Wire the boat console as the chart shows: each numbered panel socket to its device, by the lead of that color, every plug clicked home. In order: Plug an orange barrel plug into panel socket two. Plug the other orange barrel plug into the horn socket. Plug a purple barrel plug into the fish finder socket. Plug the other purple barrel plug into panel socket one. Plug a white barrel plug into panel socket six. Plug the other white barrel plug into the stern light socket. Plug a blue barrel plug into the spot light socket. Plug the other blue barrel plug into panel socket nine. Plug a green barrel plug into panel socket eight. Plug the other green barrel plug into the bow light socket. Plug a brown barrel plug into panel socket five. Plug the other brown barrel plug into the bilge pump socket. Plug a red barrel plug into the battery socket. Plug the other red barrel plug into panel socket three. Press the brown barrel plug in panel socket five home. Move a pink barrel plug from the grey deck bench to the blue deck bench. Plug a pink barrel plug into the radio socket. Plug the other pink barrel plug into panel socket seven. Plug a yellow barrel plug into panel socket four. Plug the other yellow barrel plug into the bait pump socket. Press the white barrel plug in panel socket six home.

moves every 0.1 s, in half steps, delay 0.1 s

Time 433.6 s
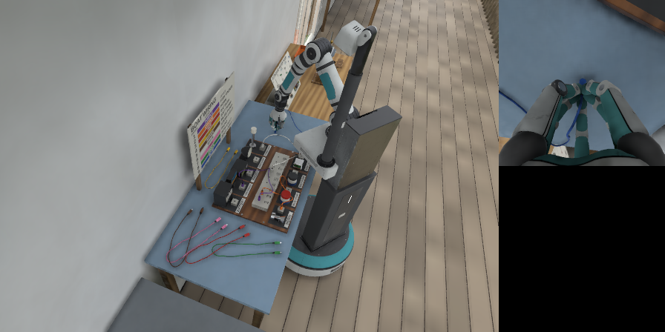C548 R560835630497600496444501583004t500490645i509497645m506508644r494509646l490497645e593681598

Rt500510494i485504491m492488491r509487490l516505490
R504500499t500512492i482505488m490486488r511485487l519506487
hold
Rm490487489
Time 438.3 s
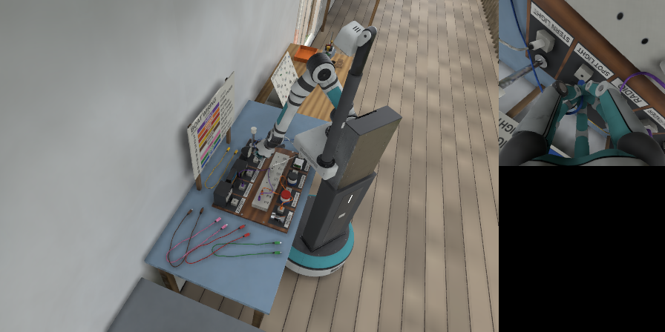C548 R530823558474591534434509425001t500493644i508498645m505507644r495507645l492498645e585671544

hold
R502504502
R501510504
R499512506
R499512504
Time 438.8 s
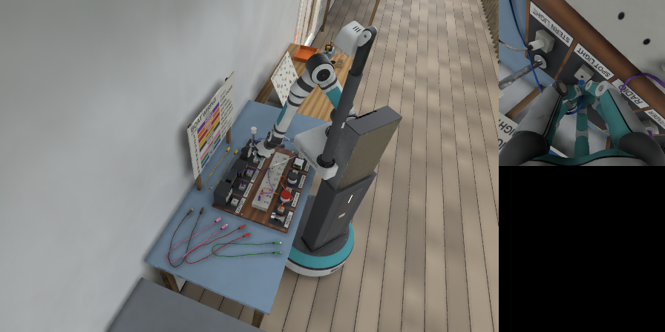C548 R530824559474591534434509425001t500493644i508498645m505507644r495507645l492498645e583673544

R501510504
R498508502
R498506502
R498506502
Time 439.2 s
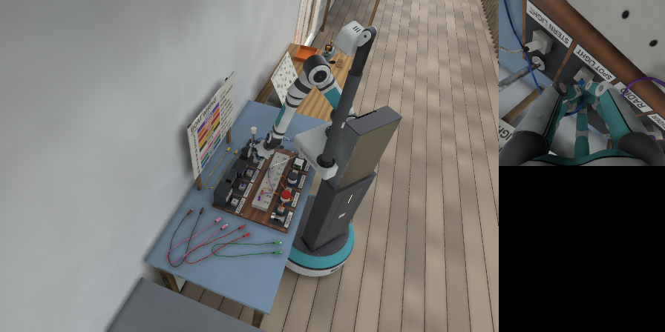C548 R530826560474591534434509425001t500493644i508498645m505507644r495507645l492498645e581674544

R501506504
R501506506
R496504513
R491502520
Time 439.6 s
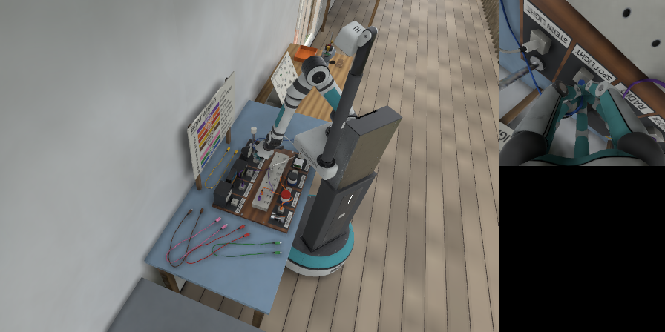C548 R529827560474591533434509425001t500493644i508498645m505507644r495507645l492498645e580675544

R489502526
R489506528
R488514525502500502500
R489522516
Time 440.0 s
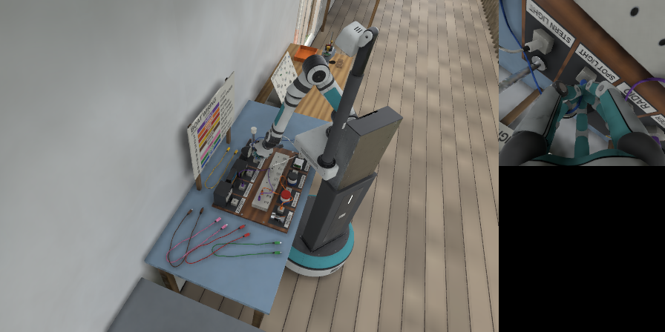C548 R529827562475591532434508425000t500493644i509498645m505506642r495507645l492497645e580674546

R490522512
R492520512m479471467
R492520512
R492518512
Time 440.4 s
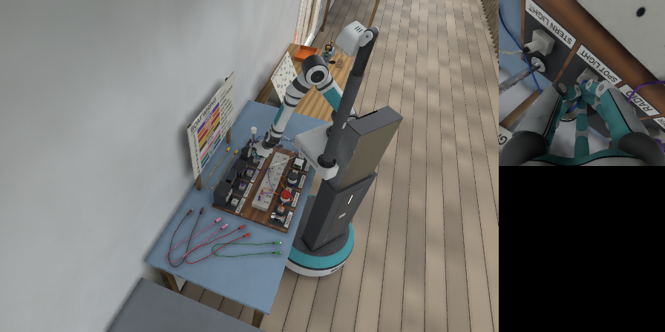C548 R529828562475591532435508425000t500493644i509497645m505506642r495507645l492496645e578675547

R494508509
R494498509
R494496509
hold
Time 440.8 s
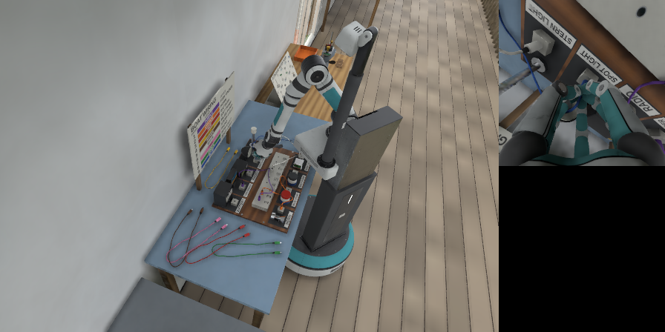C548 R528828563475591532435508425000t500493644i509497645m505506642r495507645l492496645e579675547

hold
R497502505
R500506502t500526478i462512462m479472467r523469463l536514461
Rt500518486i471509475m484479479r517477475l528511474
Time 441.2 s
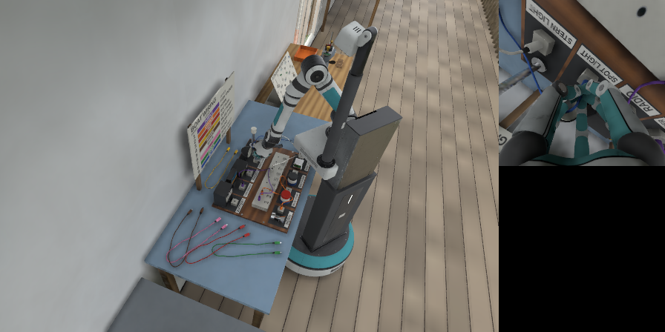C548 R529828562475591532435508425000t500493644i509497645m505506642r494507645l492496645e579675546

R501502504t500501497i492502493m497496496r505494493l507504492
R501500504t500488502i509497501m507510504r494509501l489499501
R501496504t500486503i511497502m509512505r493511503l487498502
R502494502m510514506r492512503l486497502
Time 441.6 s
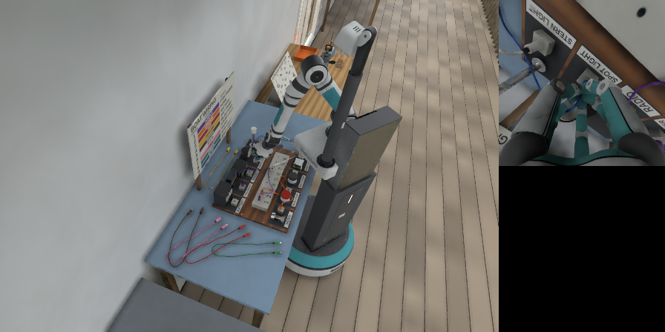C548 R528828563474591533434509425009t500486645i513495645m506508642r492510644l488495645e579675546

R502494500t500496501m506508503r496506502l493498501
R502492500m501502501r499501501l498499501
R502488502m499499500r501499500l501500500
R502480502
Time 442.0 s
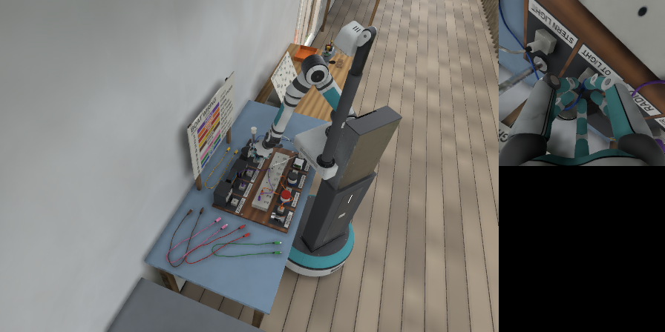C548 R528827563474591533434509425029t500478647i520494647m514519647r487518647l478493647e580675546

R502474500
R502464500
R502452500
R502436502
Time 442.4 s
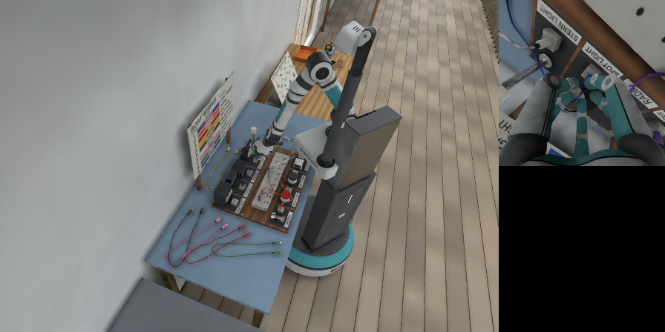C548 R529822563474591533434509425027t500478647i520494647m513518647r487517647l479493646e585671547

R502430502
R502456500
R502486500
hold
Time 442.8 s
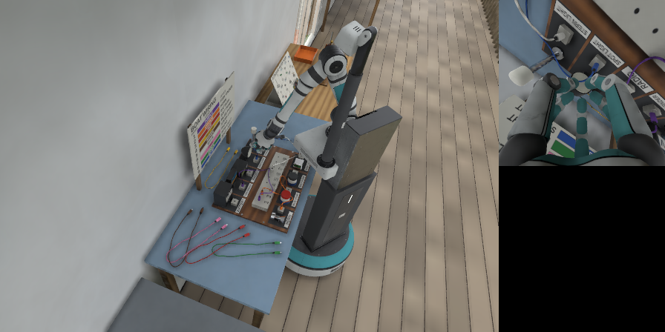C548 R529809563474591533434509425027t500478647i520494647m513518647r487517647l479493646e597665548

hold
hold
B492500500
B477501500
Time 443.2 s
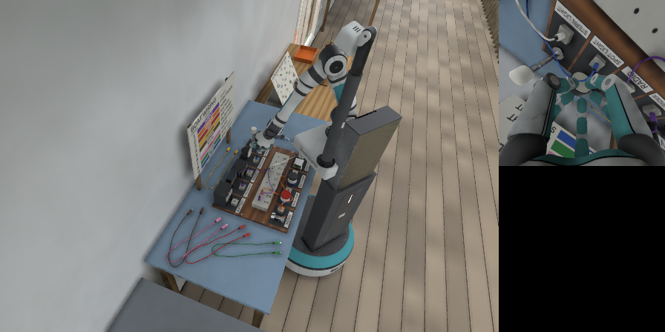C548 R529809563474591533434509425027t500478647i520494647m513518647r487517647l479493646e597665548

B462502499
B452502499
B446502499
B446503499
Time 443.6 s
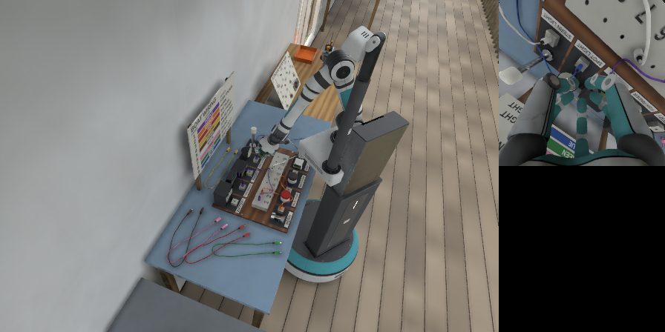C548 R537809547474591533434509425027t500478647i520494647m513518647r487517647l479493646e606665529

B451502499
B461502499
B474501500
B489500500
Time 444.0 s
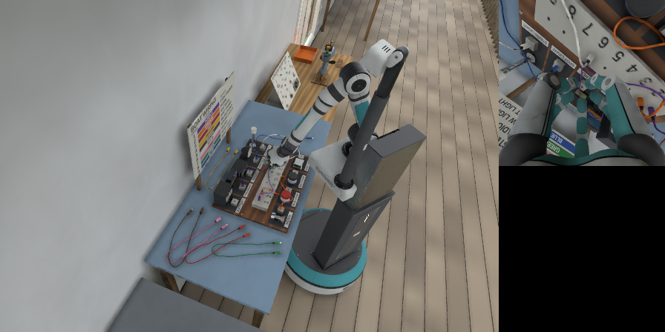C548 R546809529474590534434509425027t500478647i520494647m513518647r487517647l479493646e614665514

hold
R499500506
hold
hold
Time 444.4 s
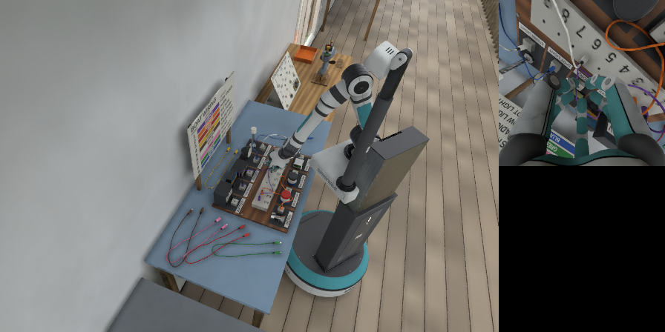C548 R546809529474591533434509425027t500478647i520494647m513518647r487517647l479493646e614665514

hold
hold
hold
R495488515491518508500
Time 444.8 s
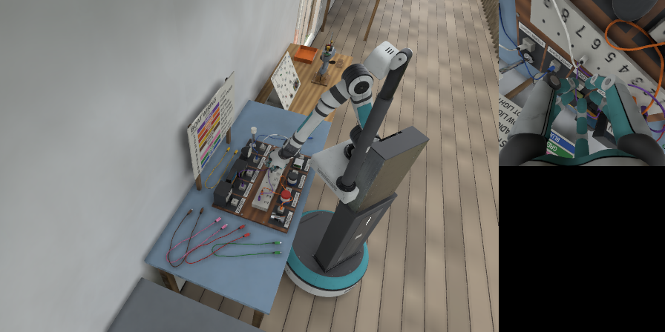C548 R546809528474591534434509425027t500478647i520494647m513518647r487517647l479493646e614665513

R487478531482536515500
R487480541479542516500
R487488541476542515500
R489494539478544514500
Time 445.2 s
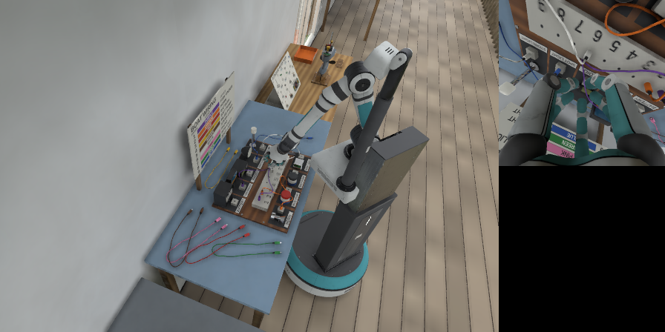C548 R544806534473592529419495441027t500478647i520494647m513518647r487517647l479493646e617663517

R491496538478544514500
R493496538479544516500
R495496540479544516500
R497498537479544516500
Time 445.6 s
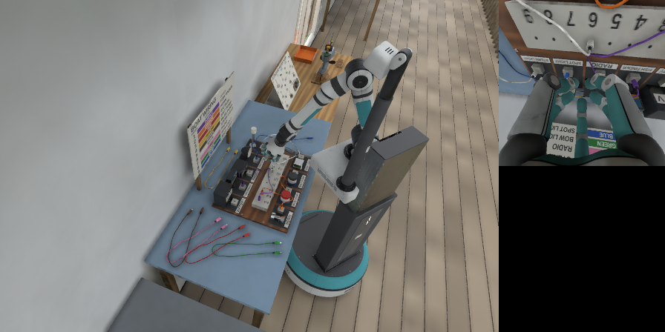C548 R541805542472593522406478473027t500478647i520494647m513518647r487517647l479493646e617663521

R497498537481544516500
R497498537481546516500
R499498537481544516500
R501498536481544516500
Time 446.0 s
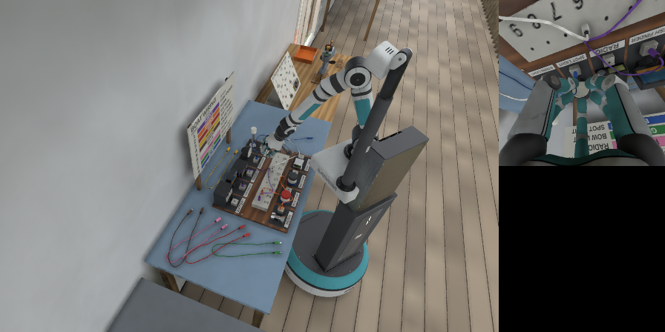C548 R540805550467593518407465511027t500478647i520494647m513518647r487517647l479493646e617664525

R501496536481544518500
R503496536483544517500
R505498536483546517500
R505498536483546517500
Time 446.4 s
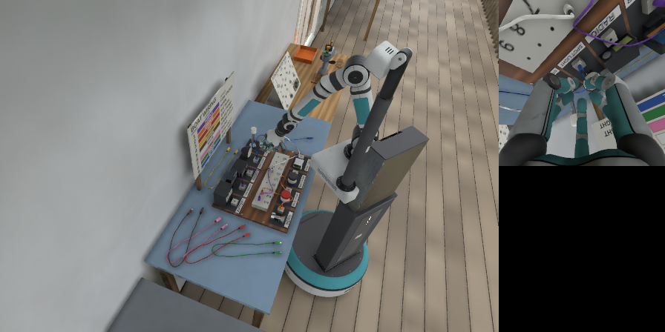C548 R539805559461591517425458551027t500478647i520494647m513518647r487517647l479493646e617664530

R507498537483544517500
R509498537485546519500
R511496537487546519500
R511496539487546519500
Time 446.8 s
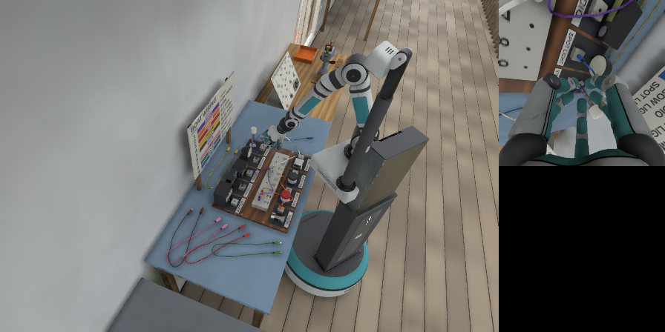C548 R540806566456588519449458575027t500478647i520494647m513518647r487517647l479493646e617665532

R513498538489546518500
R517500536489546518500
R518500533489548518500
R518498533489548518500
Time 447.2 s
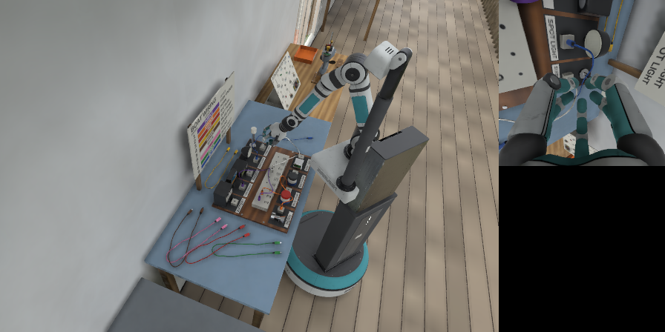C548 R542805574452583527485462591027t500478647i520494647m513518647r487517647l479493646e617665534

R518498533491548518500
R522498533493548518500
R524500530495548517500
R526500530495548517500
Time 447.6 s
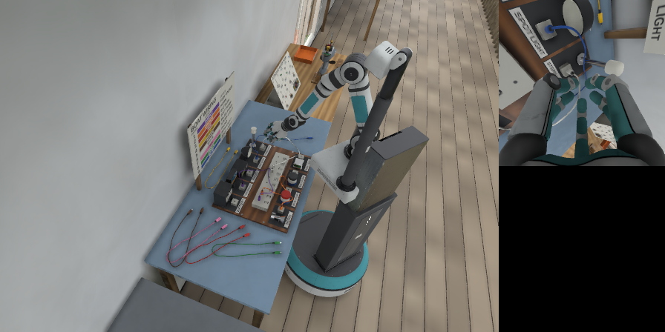C548 R545805582453579539524469592027t500478647i520494647m513518647r487517647l479493646e617665535

R525500528497544515500
R517498517498528509500
hold
hold
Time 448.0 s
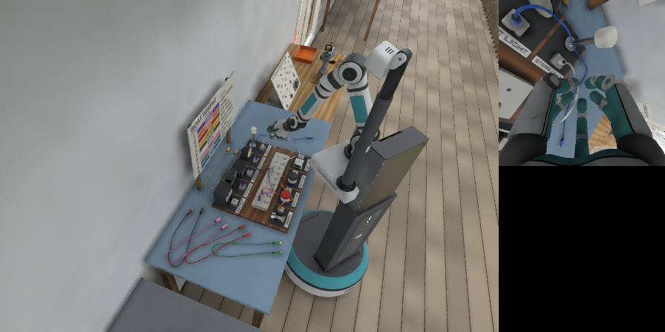C548 R550805588459577549554477581027t500478647i520494647m513518647r487517647l479493646e616666536

hold
hold
R514498512499520508500
R527500524499542514500
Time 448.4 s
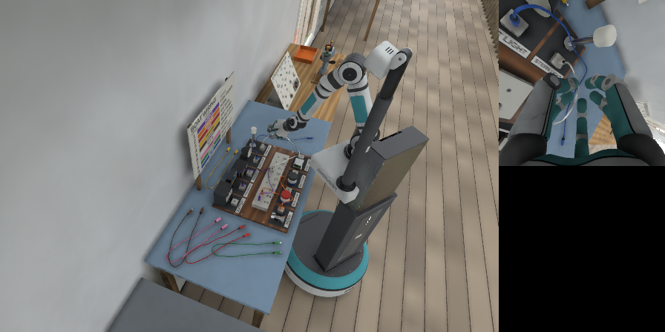C548 R550805588459576550556477580027t500478647i520494647m513518647r487517647l479493646e616666536

R531500527499550514500
R533498524501550514500
R535498522503550514500
R535500522503550514500
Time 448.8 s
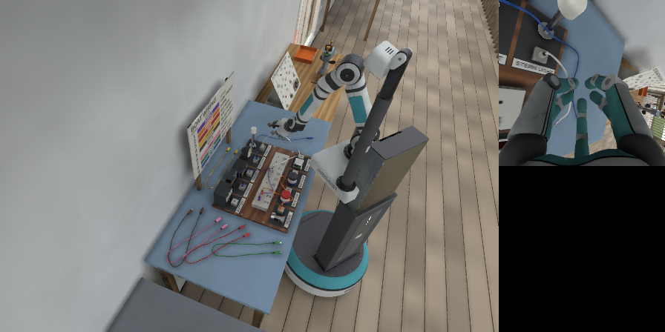C548 R558805595474572564586487549027t500478647i520494647m513518647r487517647l479493646e613667536

R535500522503550514500
R537500522504550513500
R537498522506550513500
R536498520506550511500
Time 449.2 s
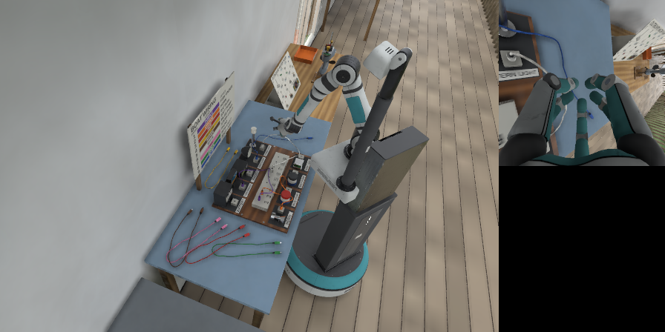C548 R565805600491569572598495518027t500478647i520494647m513518647r487517647l479493646e610669537

R538500517506550511500
R538498517506550511500
R536498518506550511500
R536498518506550511500
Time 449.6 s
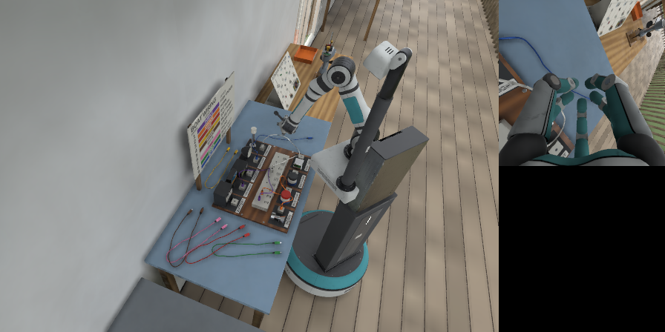C548 R573805604513566574598504480027t500478647i520494647m513518647r487517647l479493646e606672538

R537500516506550511500
R537498516506550509500
R536498518506550509500
R536500518506550509500
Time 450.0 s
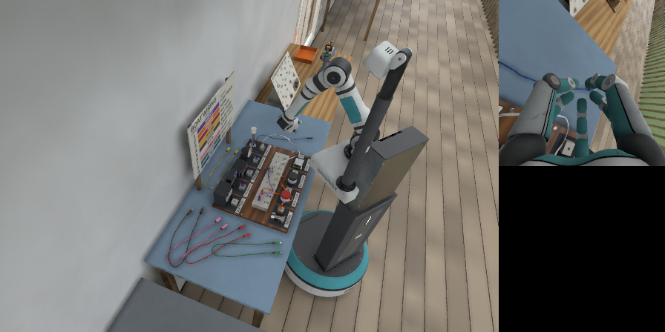C548 R582805608535565567582513445027t500478647i520494647m513518647r487517647l479493646e603675542

R537500516506550509500
R537500516504552509500
R537500516503552508500
R537502516503550508500
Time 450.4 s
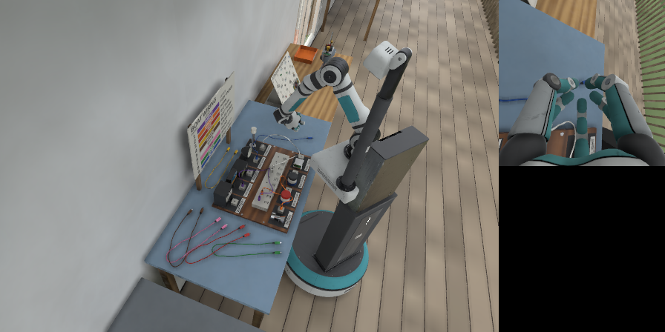C548 R591806612556566549550521416027t500478647i520494647m513518647r487517647l479493646e602679550

R537506516503550508500
R539510515503550506500
R538514517501552506500
R535520516499550506500
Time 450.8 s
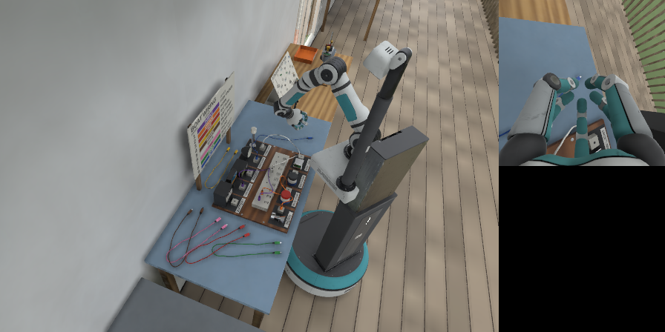C548 R598808614567568530518524405027t500478647i520494647m513518647r487517647l479493646e602682556

R529536513498542502500
R522544508496532499500
R513530504498516498500
R506510501500504500500
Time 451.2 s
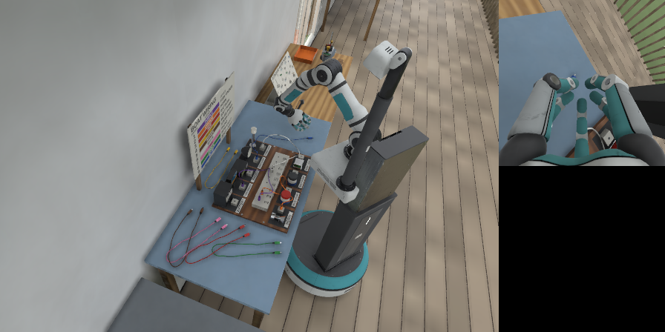C548 R604816617572569508489522403027t500478647i520494647m513518647r487517647l479493646e601691568

hold
hold
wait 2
R502502500
R502514500e500518500
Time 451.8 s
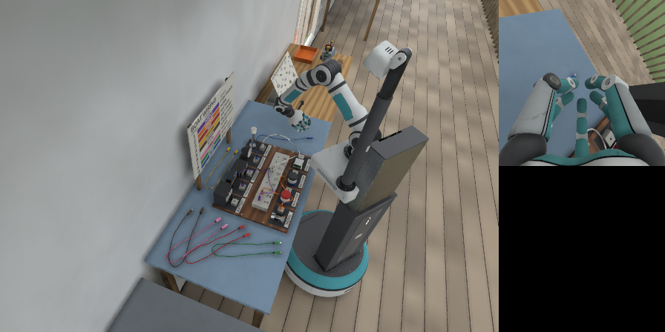C548 R604816617572569508489522403027t500478647i520494647m513518647r487517647l479493646e601691568

R502532500e500536500
R504544499e498546502
R504550499e497548505
R502546500e496546503
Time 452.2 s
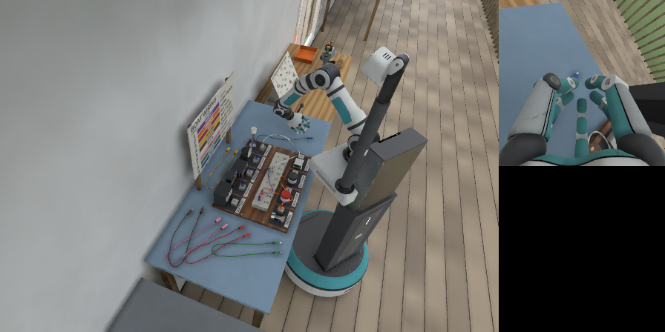C548 R604825617572569508489522403027t500478647i520494647m513518647r487517647l479493646e601700568

R502540500e498542500
R502532498e502536498
R504520497e505528495
hold
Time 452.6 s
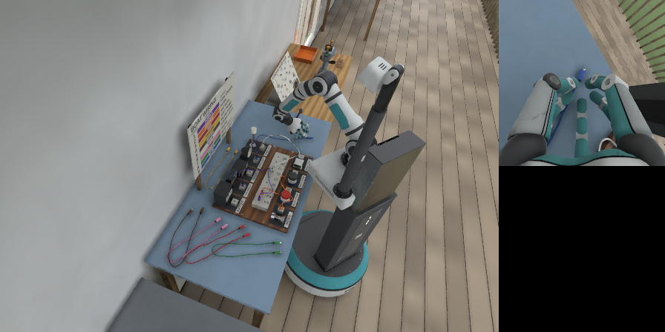C548 R604833617572569508489522403027t500478647i520494647m513518647r487517647l479493646e601707568

hold
hold
hold
hold
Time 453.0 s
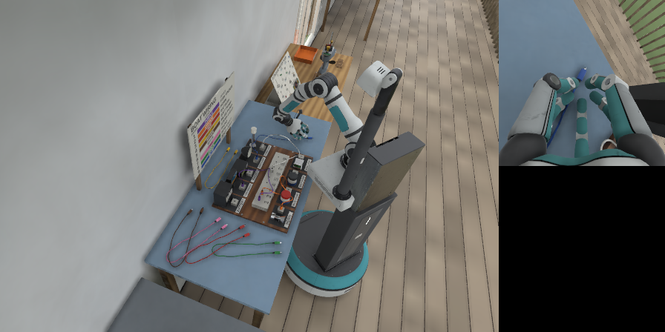C548 R604834616572569508489522403027t500478647i520494647m513518647r487517647l479493646e601708568

R498500500500502500500
R494500501
hold
hold
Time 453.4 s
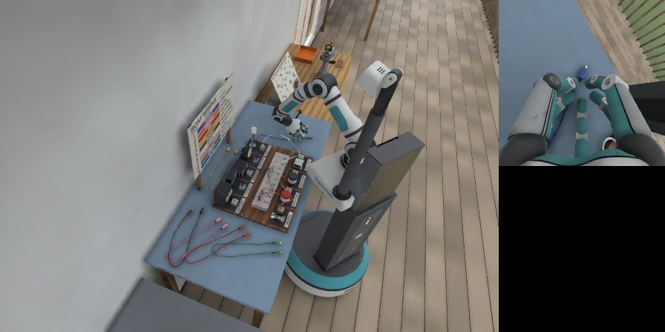C548 R603834617572569507488522403027t500478647i520494647m513518647r487517647l479493646e601709568

R502498500
hold
R506500501t500498500i502499500m501501500r499501500l499500500
R523504502
R540508505500502502500
R548514505r499501500l499500500
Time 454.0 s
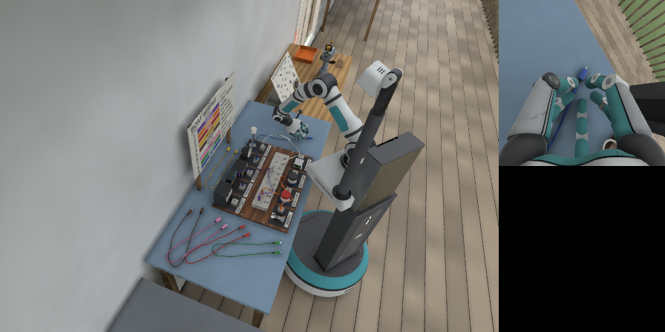C548 R604834617572569507488522403029t500477647i522493647m513518647r487518647l479493646e602709568

R546520506
R531522504
R514518501t500502500i498501500m498498500r501499500l501500500
R506512499t500505500i495502500m496495500r503496500l505501500
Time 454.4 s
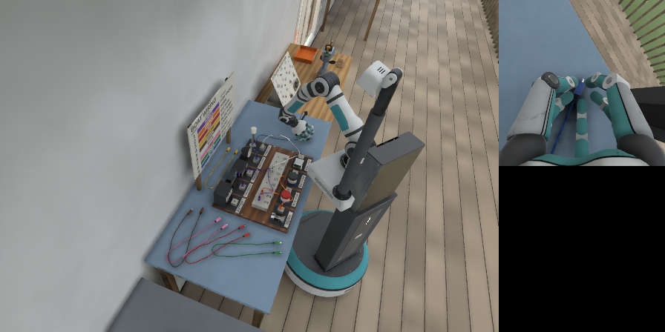C548 R613839618571570506487522403031t500476647i522493647m514519647r486519647l478493646e604710572

R504508499t500508500i492503500m495493500r505493500l508503500
R502506500t500510500i490503500r505492501l509504501
Rt500505500i494502500m496495500r502496501l503502501
Ri498500499m499498499r500498499l500501499
